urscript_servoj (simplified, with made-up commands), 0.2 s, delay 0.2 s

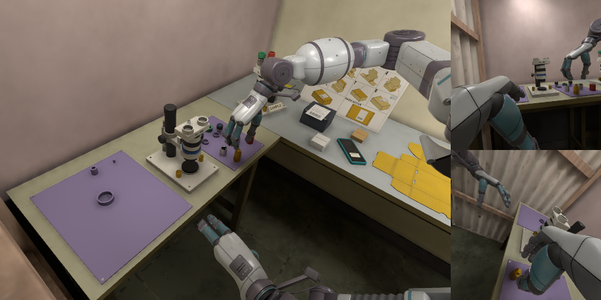R joints 98 82 -84 123 96 -46 -27, 558 -310 95, -1 0 -100, 49 87 -1, 42, tips 21 27 153, 34 89 155, 9 89 155. L joints 1 12 -12 141 28 -42 9, 458 18 31, 32 -60 -74, -89 9 -46, 119, tips 21 14 152, 30 -130 154, 6 -130 154. Torso joints 420. Base. Camera 402 366 636, 22 -72 -65, -91 -39 13
right: servoj([1.7086, 1.4305, -1.4588, 2.1414, 1.6712, -0.7993, -0.4650])
right: rq_move(166)
right: set_thumb([0.021, 0.027, 0.153])
right: set_index([0.034, 0.089, 0.155])
right: set_middle([0.009, 0.089, 0.155])
left: servoj([0.0130, 0.2111, -0.2019, 2.4628, 0.4962, -0.7408, 0.1626])
left: rq_move(0)
left: set_thumb([0.021, 0.014, 0.152])
left: set_index([0.030, -0.130, 0.154])
left: set_middle([0.006, -0.130, 0.154])
set_torso([0.420])
set_base([0.000, 0.000, 0.0000])

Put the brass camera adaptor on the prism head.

right: servoj([1.6950, 1.4268, -1.4642, 2.1365, 1.6599, -0.7834, -0.4697])
left: servoj([0.0127, 0.2113, -0.2021, 2.4624, 0.4961, -0.7396, 0.1620])
left: set_thumb([0.021, 0.013, 0.152])
set_base([0.000, 0.000, -0.0002])
